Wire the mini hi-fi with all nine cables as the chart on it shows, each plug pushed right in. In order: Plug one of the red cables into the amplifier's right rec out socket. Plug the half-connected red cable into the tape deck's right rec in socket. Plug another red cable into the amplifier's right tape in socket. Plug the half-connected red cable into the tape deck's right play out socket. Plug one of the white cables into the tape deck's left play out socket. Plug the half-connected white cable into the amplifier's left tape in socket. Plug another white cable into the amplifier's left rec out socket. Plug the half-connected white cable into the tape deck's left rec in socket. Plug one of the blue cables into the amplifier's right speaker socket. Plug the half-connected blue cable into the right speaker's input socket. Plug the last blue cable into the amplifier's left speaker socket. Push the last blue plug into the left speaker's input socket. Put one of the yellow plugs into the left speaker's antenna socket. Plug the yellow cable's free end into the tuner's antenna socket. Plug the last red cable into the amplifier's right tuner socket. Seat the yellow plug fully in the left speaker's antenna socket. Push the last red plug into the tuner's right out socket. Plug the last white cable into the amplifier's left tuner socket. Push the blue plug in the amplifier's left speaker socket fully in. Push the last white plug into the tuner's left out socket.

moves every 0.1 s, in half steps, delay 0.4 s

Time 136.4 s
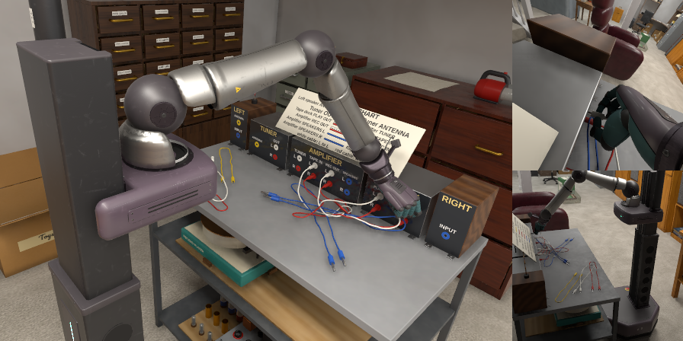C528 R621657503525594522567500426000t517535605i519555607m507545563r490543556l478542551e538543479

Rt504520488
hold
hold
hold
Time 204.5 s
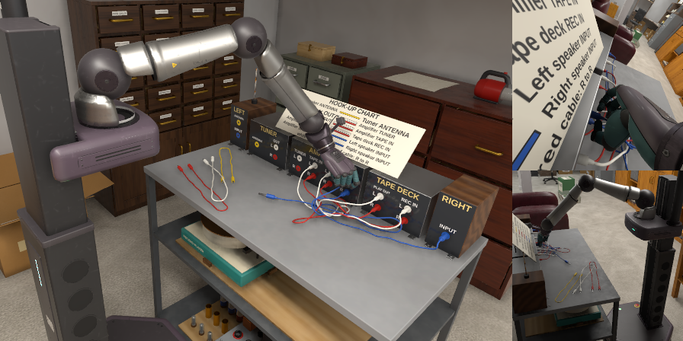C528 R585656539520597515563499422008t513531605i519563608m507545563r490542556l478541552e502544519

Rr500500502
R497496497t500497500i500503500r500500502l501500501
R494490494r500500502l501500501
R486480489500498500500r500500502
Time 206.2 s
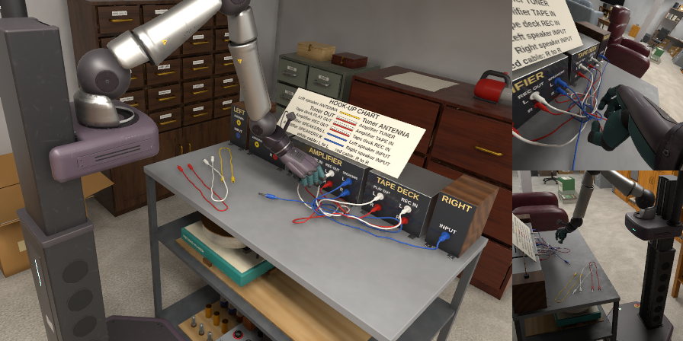C528 R552648525526593526582493444013t517527606i518567608m507543574r490540566l478539559e491519516

R462508519500412503500
R488508524493412504500
R508508527489412503500
R525506529484412502500
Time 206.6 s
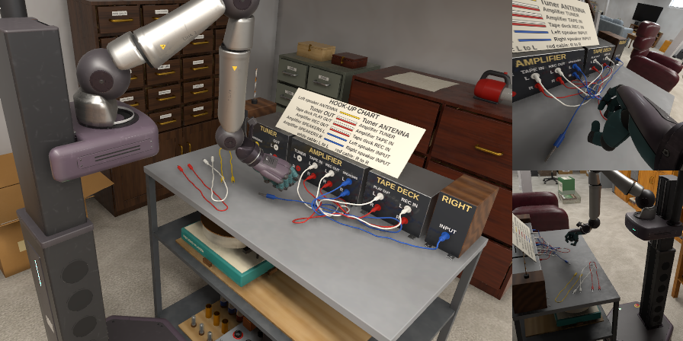C528 R532649524520590539596489475013t517527606i518567608m507543574r490540566l478539559e496520502

R535506530483412500500e505506460
R542508532480412498500e508514483
R545510532480414495500e512522514
R542512529481420493500
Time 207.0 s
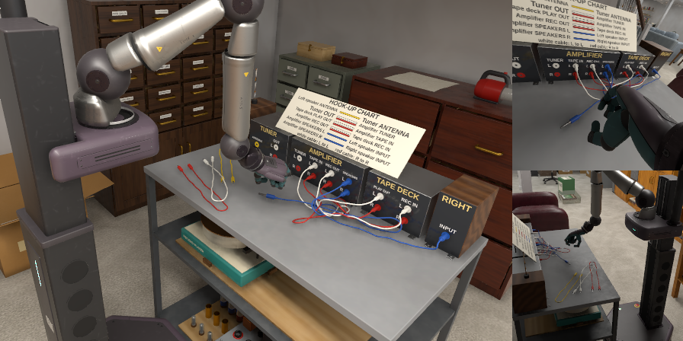C528 R526650528499590543597491522013t517527606i518567608m507543574r490540566l478539559e498520491

R535514528484426493500
R526514525486436495500
R519516521489450495500
R512516514493466496500
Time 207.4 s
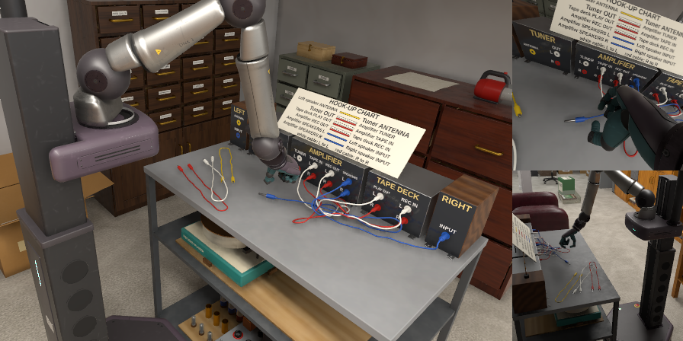C528 R531651534481594530576495565013t517527606i518567608m507543574r490540566l478539559e499522487

R506514508497478497500
hold
R500504500
hold
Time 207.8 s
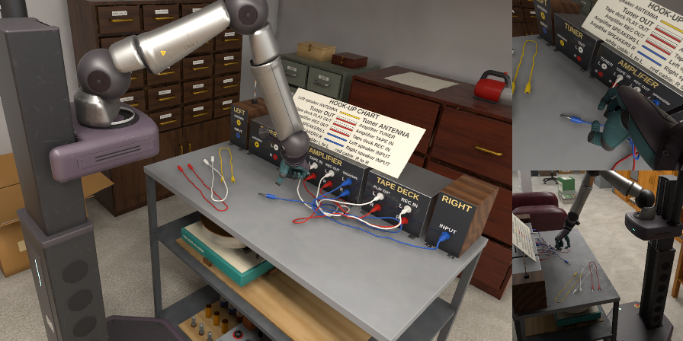C528 R536654537476596514548499588013t517527606i518567608m507543574r490540566l478539559e501526497

R499500499499500499500
hold
hold
hold
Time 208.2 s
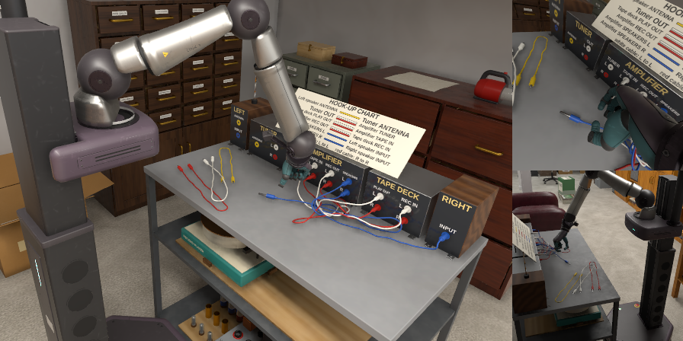C528 R537656538476596511539500592013t517527606i518567608m507543574r490540566l478539559e502529499

R486498506
R472502512
R454516519500502500500
R445534522e508514489
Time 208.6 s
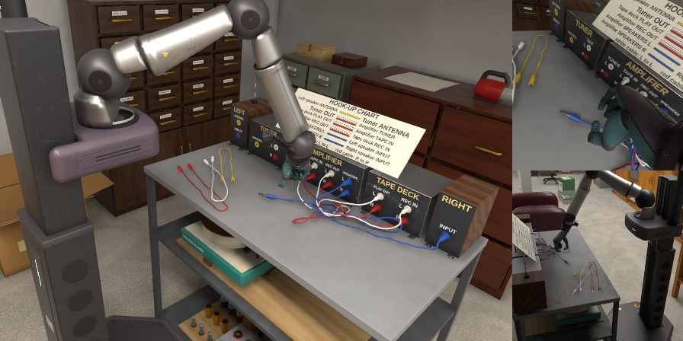C528 R537656538476597510539500592013t517527606i518567608m507543574r490540566l478539559e502529500

R454560517
R471578511
R486582503
R493572502
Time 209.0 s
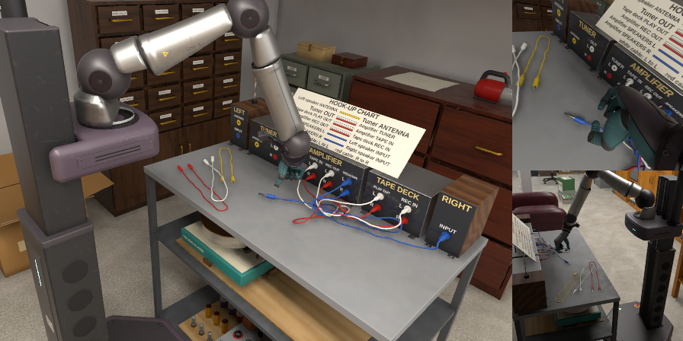C528 R533657540476597510539500592013t517527606i518567608m507543574r490540566l478539559e501528500

R497552500
R497532500
R500516500
hold
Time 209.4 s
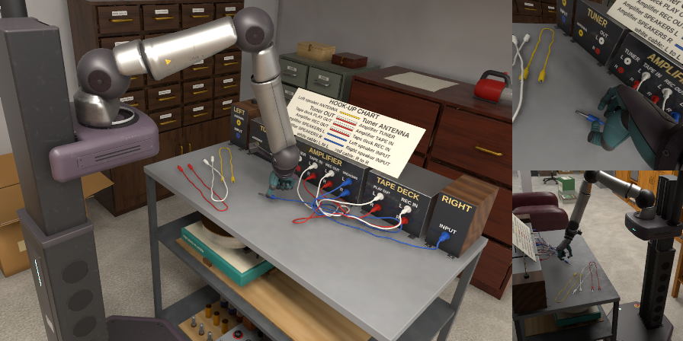C528 R529669542476597510540500592013t517527606i518567608m507543574r490540566l478539559e505536498

R499504499
hold
hold
R499506499t500504501i500495501
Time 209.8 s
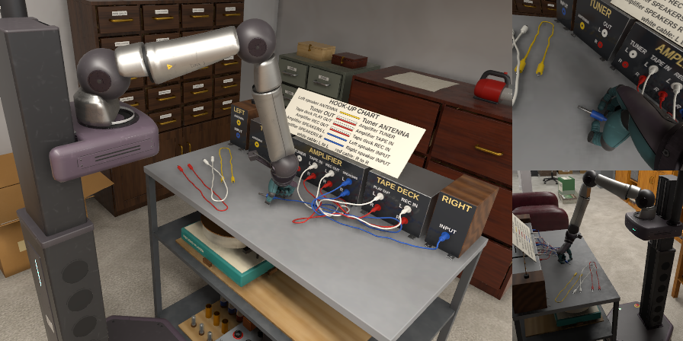C528 R529674542476597510540500592013t517527606i518567608m507543574r490540566l478539559e507542498

R499508499
Ri500495500
Rt499503500i500495500
hold
Rt499498501i500496501
Ri500496501
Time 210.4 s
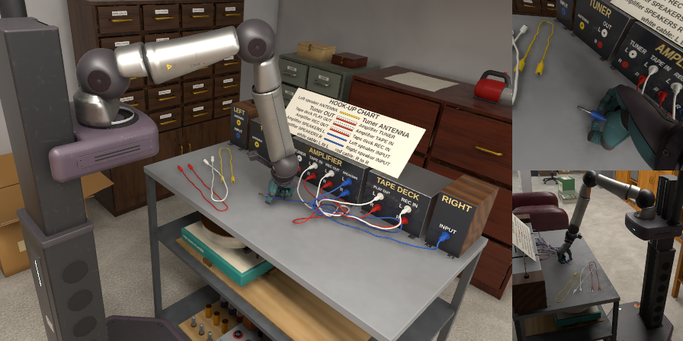C528 R529674542476597510540500592009t518529606i518563608m507543574r490540566l478539559e507542498

Rt500506498i501495497m500500499r500500499l501500499
Rt501515494i502489493m500500497r500500497l501500497
R496506496t502521490i503485489
R496500499t502518491m500500497r500500497l501500497
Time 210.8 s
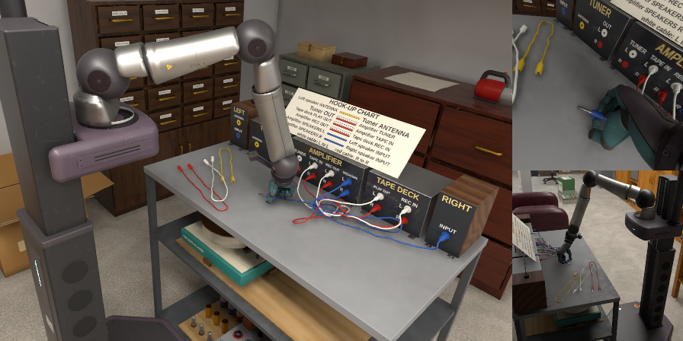C528 R529674543477597510540500592005t518531605i518559607m507543574r490540566l478539559e507542498

R496494499t502519491i504483490m500500497r500500497
R496488499m500500497r500500497l500500498
R496482499m500500497r500500497l500500498
R490470502t502515492i503485491m500500497r500500497l500500498
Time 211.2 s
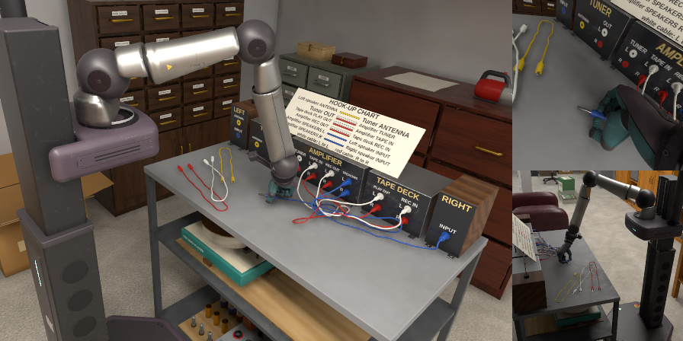C528 R529675542476597510540500592001t518534604i519557606m507543571r490540563l479539557e507543498

R477460506t501510495i502489494m500500497l500501498
R456456514t501507497i502492496m500500497r500501497l500501498e487456490
R435454521m500500497
R416462527i502491495m500501498l500501499
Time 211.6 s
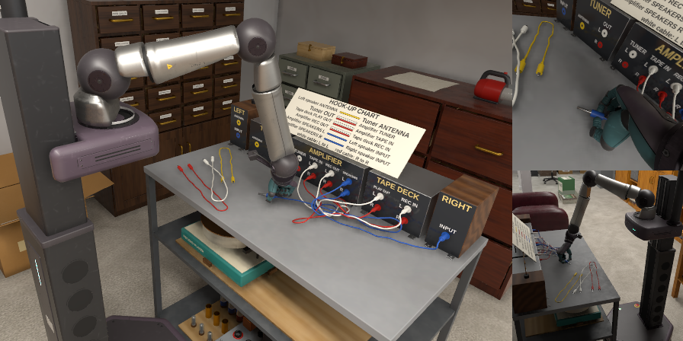C528 R529673542476597510540500592000t518535605i519557607m507543568r490540560l479539554e506541498

R404468530500498500500r499502499
R400478532500494500500t501510495i501489493m500501499l500501499
R399484533500492500500t501508496i501491495
R402490533501492501500t501510495i502489494r500501500l500501500
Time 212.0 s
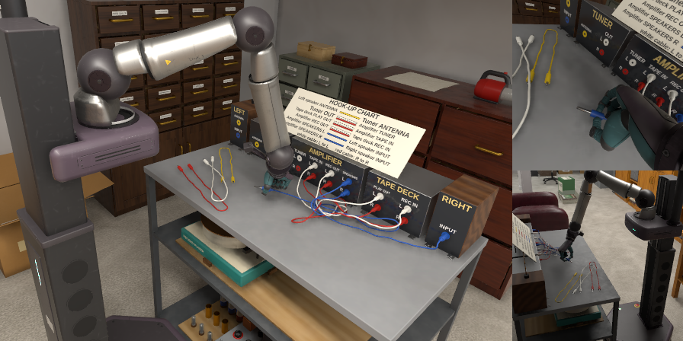C528 R524667544477597510540500592001t518535605i519558608m507543564r491541557l479540552e504535497

R407494530501490501500t501507496i502491495
R421496524
R435498521500492500500
R452498515
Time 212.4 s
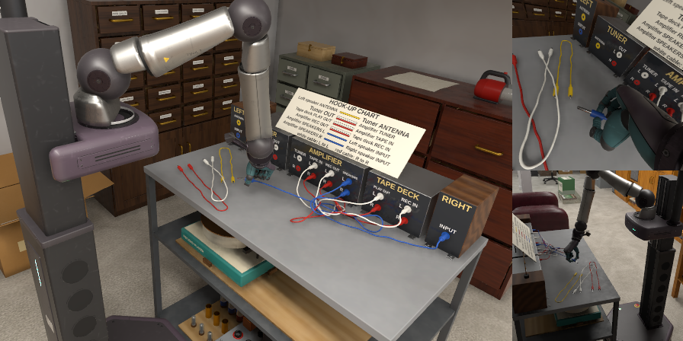C528 R511663548477597510539500592002t518535605i518557607m507545562r490542556l478541551e502530496

R468498511
R482500505500498500500
hold
hold
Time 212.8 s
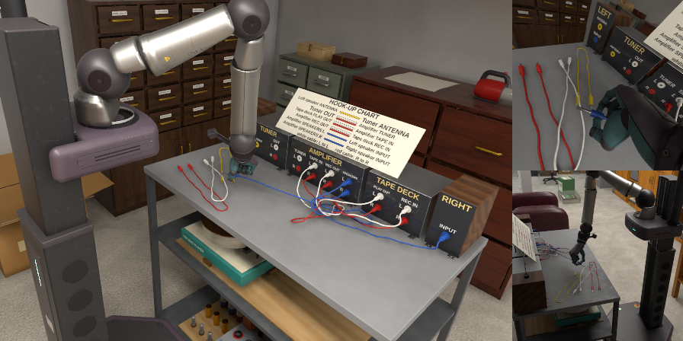C528 R496662554476597509534500594002t518535605i519558608m507545562r490543556l478542551e502529499

hold
R499498499
hold
hold
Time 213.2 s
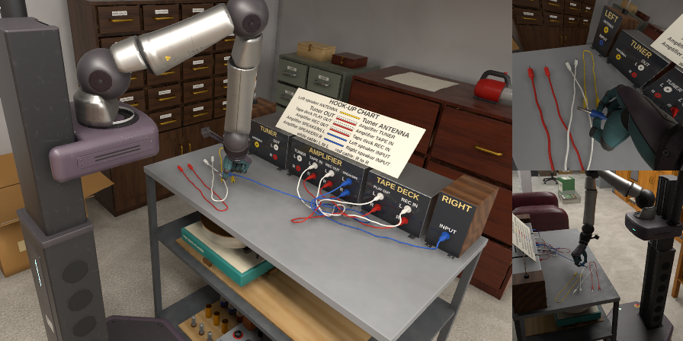C528 R492662555476597509532500595002t518535605i519558608m507545562r490543556l478542551e501529501

R497498503
R492496509500502500500
R484492523500504500500
R474488539500506500500
R460482559500508500500
R449478576500512500500
R442476586499514499500
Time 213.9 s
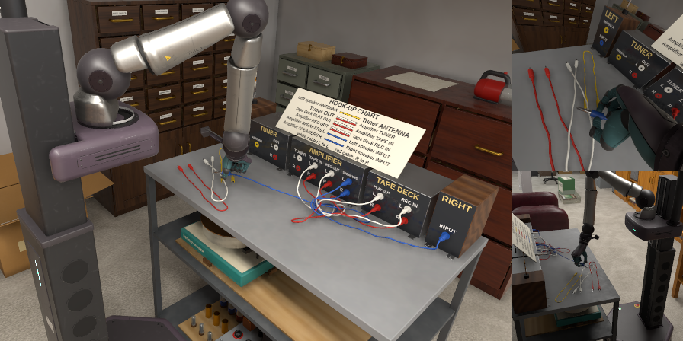C528 R491662556475597509533500594002t518535605i519558608m507545562r490543556l478542551e501529501

R440474592499516499500
R435476593499518499500
R436476596501520499500t502507497
R436480596501524499500
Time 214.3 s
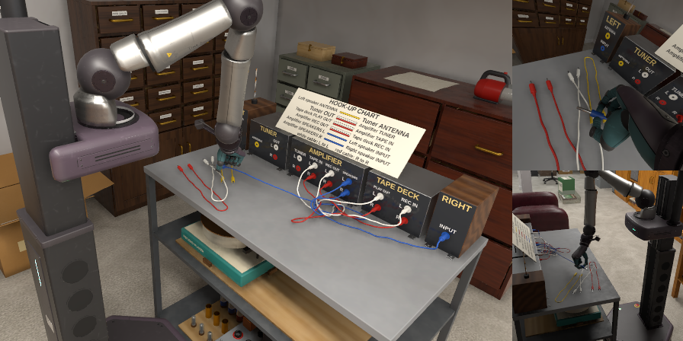C528 R486660563475596510536500593002t518535605i519558608m507545562r490543556l478542551e498526510

R436484596501528499500t502509496i502489493
R436486596500532500500t501509496i502489494
R436490596500536500500i501489493
R437492595500540500500t501512494i500487492
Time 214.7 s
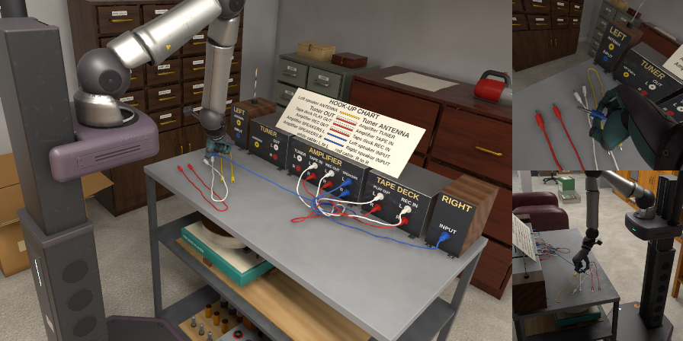C528 R476656581477597512546500589002t518534605i519557608m507545562r490543556l478542551e487522528

R438496593501542499500t502514493i502485491
R440496589501542499500t502516492i503484490
R442498583501542499500t502518490i503482488
R451498572500536500500t502519489i504482487
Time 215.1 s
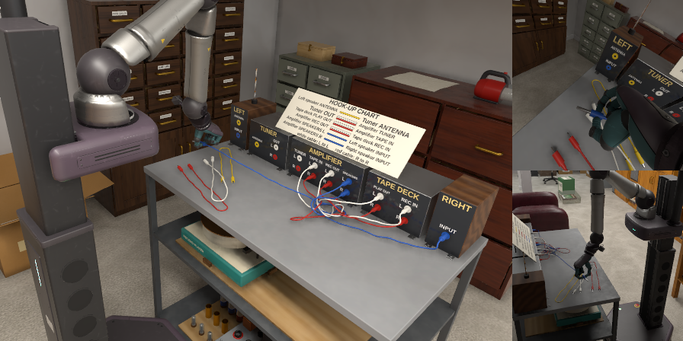C528 R466654596479597515561500579002t519534605i519557607m507545562r490543556l478542551e471519545

R457496559500530500500
R470496543500522500500
R479498527
R489498514500508500500
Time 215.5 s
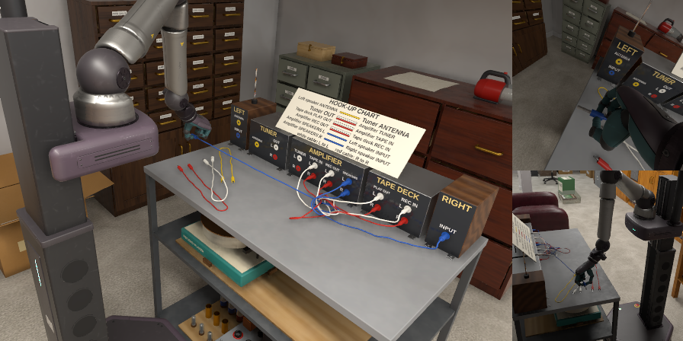C528 R458654609483597520575500566001t519535605i519557607m507545562r490543556l478542551e450520558

hold
hold
hold
hold
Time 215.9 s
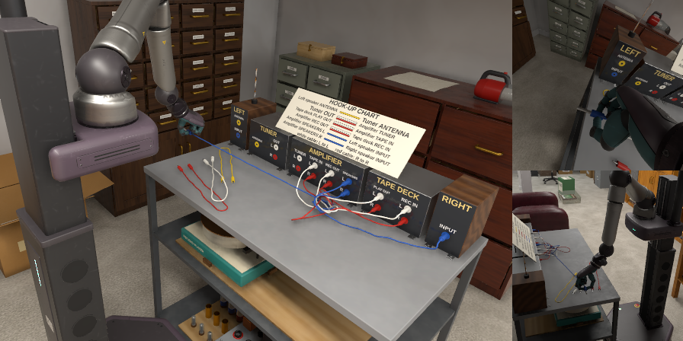C528 R452654618486597522584500555001t518535605i519557607m507545562r490543556l478542551e435521562

R501490496500502500500t504517491i504482488
R505480491500506500500i503483489
R517476480500518500500t503516492
R529478467499534499500t502515492i503484490
R543490461499554499500
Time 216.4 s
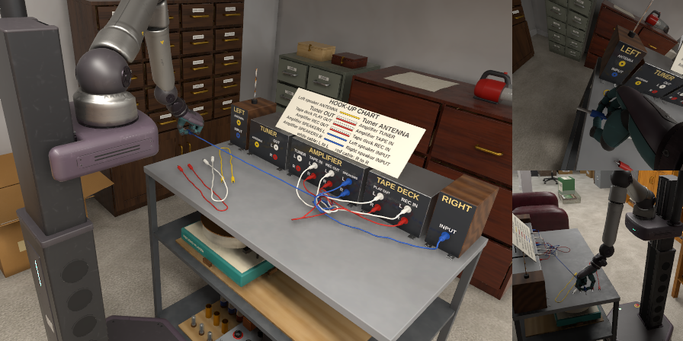C528 R452654619486597522585500553001t518535605i519557607m507545562r490543556l478542551e433521563

R550500465501570499500
R555508478501580499500i503485490e479526516
R554512493501586499500
R552514506500588500500
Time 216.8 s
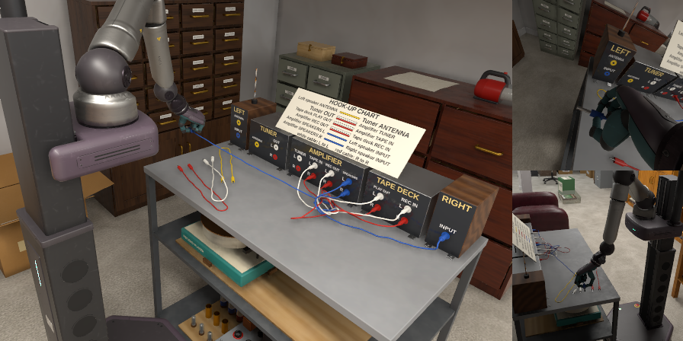C528 R455651616489597523590500543001t518535605i519557607m507545562r490543556l478542551e431518562

R547514515499588501500t502512494i503487491
R546514525499588501500t502508497i502490495r500501499
R546516530499586501500t501505498i501493496m500501500l500500499
R552524539499582501500t501506498
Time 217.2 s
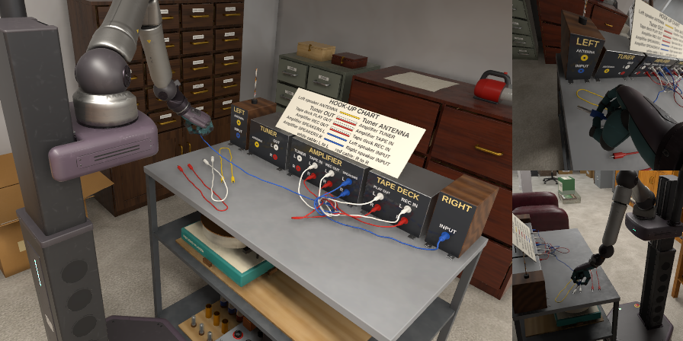C528 R462651613499596527600499508001t518535605i519557607m507545562r490543556l478542551e426521563

R556530543499574501500t501508496i502491494
R556538545500560503500t501510495i502489493l501500501
R552538544501542501500t501512494i502488492
R543532536501524501500t502513493i503487491
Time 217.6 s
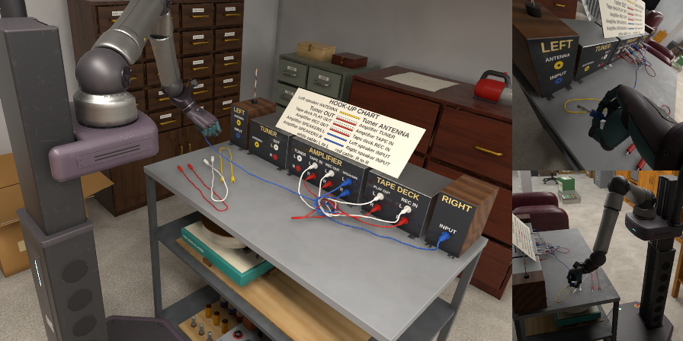C528 R472654618513596524590499456002t519534606i518557608m507545562r490544555l478542550e434530567

R532522525t502515492i502485490r500499500
R519512512t502510495i498488493
R509506505501502499500t502506498i500493496r499500500l500500499
Rt501505498i501494497
